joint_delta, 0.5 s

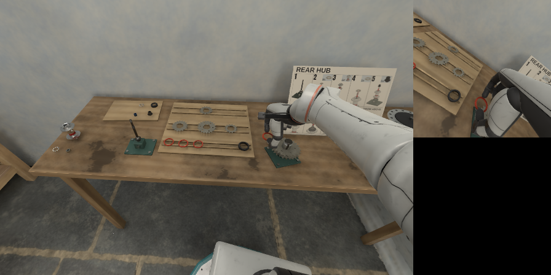R joints -2 -13 126 3 35 -25, 542 66 103, 2 2 -100, 98 19 2, 22, tips 24 36 155, 24 93 157, 9 64 90, -14 61 80, -31 59 73. Torso joints 357. Base. Camera 18 177 604, 67 17 -72, 25 -97 0

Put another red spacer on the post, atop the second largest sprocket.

R619522484605533296485t501507498i501494498m500500499r500500500l501499501 B500500500
